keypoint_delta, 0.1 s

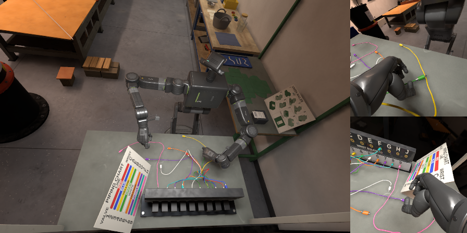R -17 1003 461, 36 93 -5, -14 0 -99, 14, tips 18 27 106, 17 68 107, 7 43 74, -10 40 66, -21 40 59. L 441 1163 486, 21 93 29, 81 0 -59, 14, tips 18 -27 106, 17 -68 108, 6 -43 74, -10 -40 66, -21 -39 59. Base. Camera 2057, 12 81 57, 99 -15 0

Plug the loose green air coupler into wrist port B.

R500500500i500500500m500500500r500500500l500500500 L506512513507499493501500500t500500500i500500500m500500500r500500500l500500499 B500500500
